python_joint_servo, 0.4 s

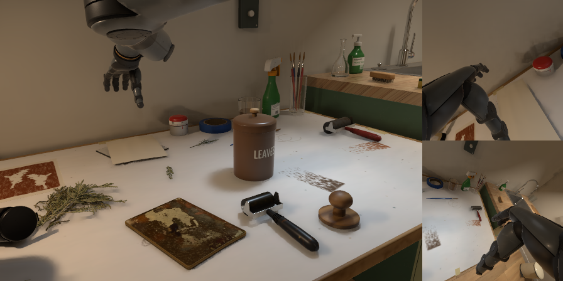R joints 99 40 -58 99 -109 99 -105, 482 67 1183, 0 0 -100, 100 0 0, 96, tips 17 -13 122, 29 106 123, 6 107 125, -18 107 121. L joints 27 78 -35 62 53 -44 49, 581 736 933, 8 8 -99, -68 -73 -12, 96, tips 17 36 107, 32 -130 107, 6 -131 108, -20 -130 104. Torso joints 660. Camera -202 285 1113, 91 26 -33, 26 -96 -2
right.servo_j([1.724, 0.705, -1.007, 1.720, -1.907, 1.731, -1.836])
right.gripper.move(0.096)
right.move_thumb(0.017, -0.013, 0.122)
right.move_index(0.029, 0.106, 0.123)
right.move_middle(0.006, 0.107, 0.125)
right.move_ring(-0.018, 0.107, 0.121)
left.servo_j([0.474, 1.354, -0.606, 1.073, 0.929, -0.772, 0.863])
left.gripper.move(0.096)
left.move_thumb(0.017, 0.036, 0.107)
left.move_index(0.032, -0.130, 0.107)
left.move_middle(0.006, -0.131, 0.108)
left.move_ring(-0.020, -0.130, 0.104)
torso.move(0.660)

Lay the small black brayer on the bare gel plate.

right.servo_j([1.709, 0.705, -1.013, 1.734, -1.919, 1.723, -1.826])
left.servo_j([0.476, 1.338, -0.615, 1.057, 0.920, -0.758, 0.865])
left.move_thumb(0.017, 0.037, 0.106)
left.move_index(0.032, -0.129, 0.107)
left.move_middle(0.006, -0.131, 0.107)
torso.move(0.702)
